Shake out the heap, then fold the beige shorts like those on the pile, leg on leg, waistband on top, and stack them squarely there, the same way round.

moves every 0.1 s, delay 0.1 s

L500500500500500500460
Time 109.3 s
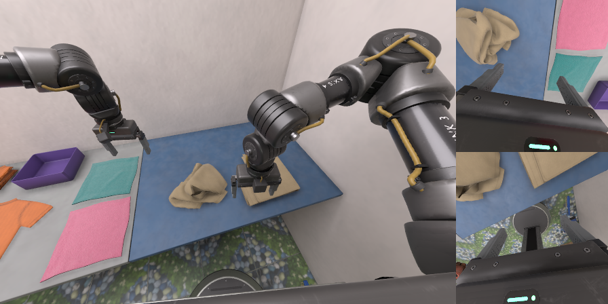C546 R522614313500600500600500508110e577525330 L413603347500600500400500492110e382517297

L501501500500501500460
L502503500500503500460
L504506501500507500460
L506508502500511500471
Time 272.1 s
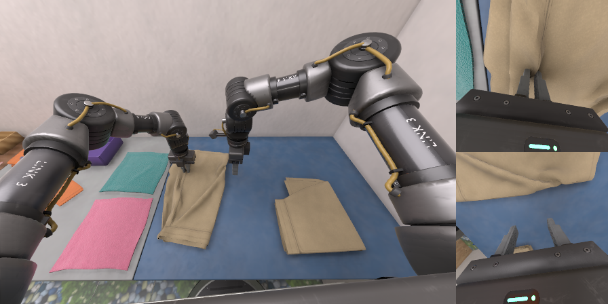C546 R510620345500600500509500600060e565527331 L450655366500600500600500498010e420552323

L500500500500500500495
L500499500500500500495
hold
hold
hold
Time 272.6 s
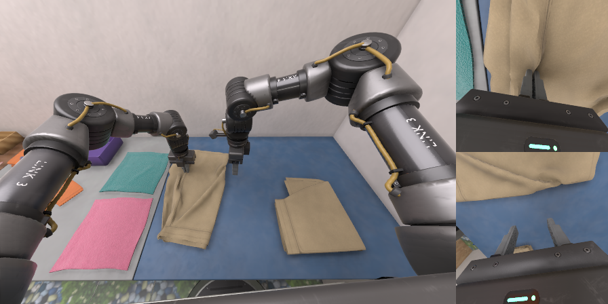C546 R510620345500600500509500600060e565527331 L450655366500600500600500498003e420552323

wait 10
L500498500
L500495500
L499489500
L499485499
L498481500
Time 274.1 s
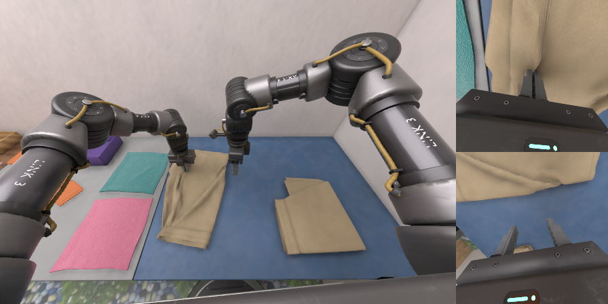C546 R510620345500600500509500600060e565527331 L450653366499600500600501497003e420551323

L497480500
L496481500
L496482500499500499500
L496486500499500498500
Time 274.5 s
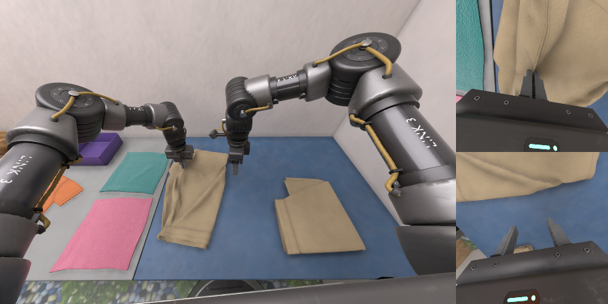C546 R510620345500600500509500600060e565527331 L449646366500600500600500498003e417545322

L496488500500500496500
L495491500500500495500
L494491500499500493500
L493492500499500493500
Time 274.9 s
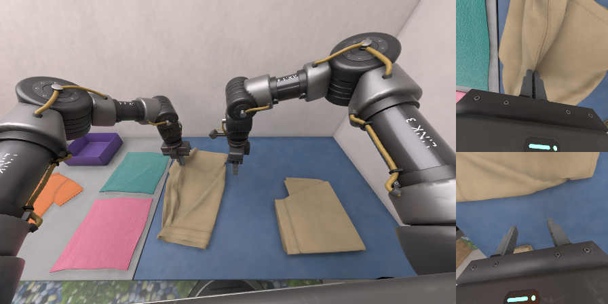C546 R510620345500600500509500600060e565527331 L447641366504600500600496497003e413542321

L492492500499500493500
L492493500499500493500
L491494501500500493500
L490495501500500493500
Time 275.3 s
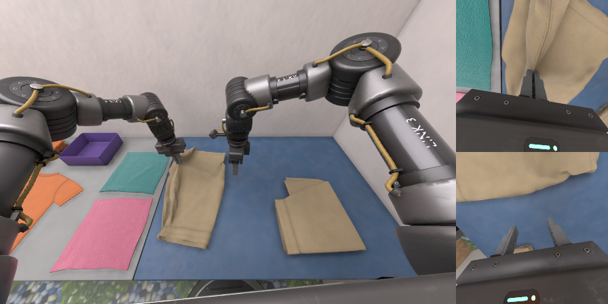C546 R510620345500600500509500600060e565527331 L444638366513599498599487498003e406542319

L489496500500500493500
L490497500499500494500
L491498500499500495500
L493498500499500496500
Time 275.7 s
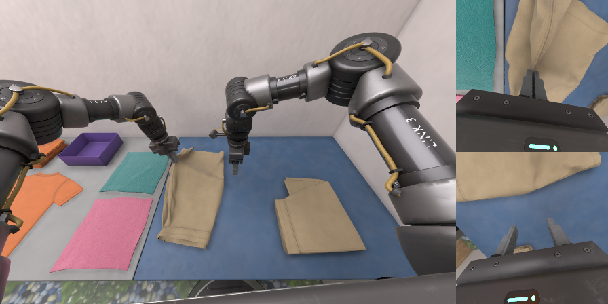C546 R510620345500600500509500600060e565527331 L441636366522598498598478498003e400542316

L495499500
hold
hold
hold
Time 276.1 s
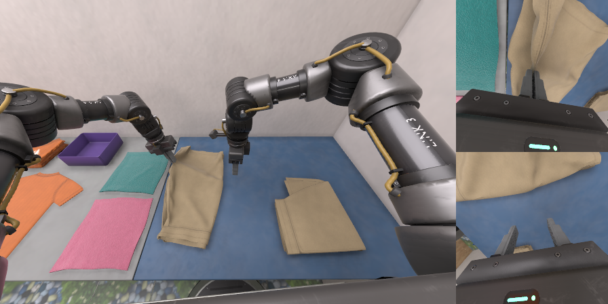C546 R510620345500600500509500600060e565527331 L439636366526597497597474498003e397543315

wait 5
L499500500500500498500
L498502500500500497500
L496504500500499496500
L495506500500499494500
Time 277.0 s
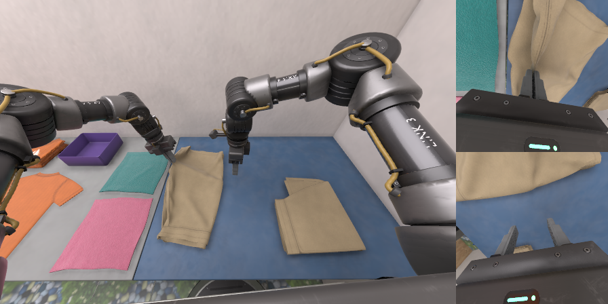C546 R510620345500600500509500600060e565527331 L438637366528596497596472498003e396544315

L494508501499500492500
L493509501499500490500
L492511501499500490500
L492512500500499490500
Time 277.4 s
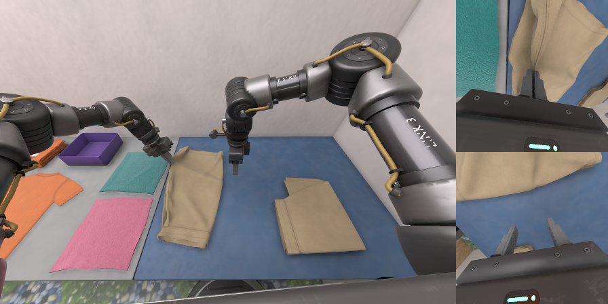C546 R510620345500600500509500600060e565527332 L436639367536593496593464499003e393548313

L493514499500500490500
L493514500500500490500
L493516500499500490500
L494516500499500490500
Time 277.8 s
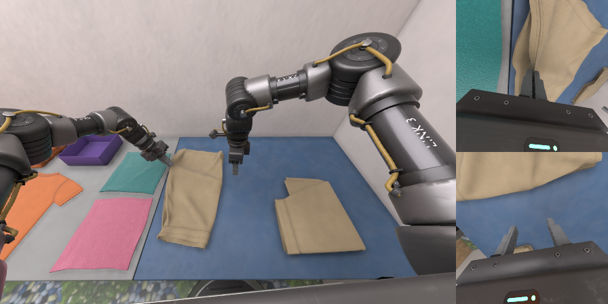C546 R510620345500600500509500600060e565527332 L433644367548587496587451499003e389555311

L495516500499500491500
L496514500499500492500
L497510500500500494500
L498507500500500496500
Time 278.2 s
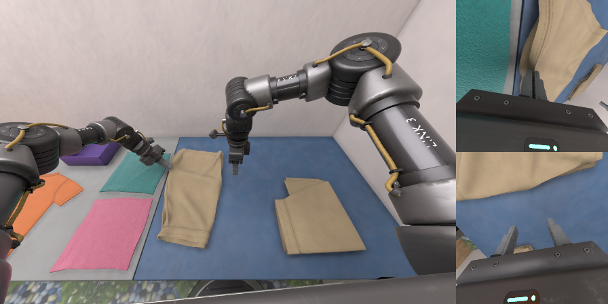C546 R510620345500600500509500600060e565527331 L431650367559581495581441500003e388562311

hold
hold
hold
R500500500500500500516 L500500499500500500515
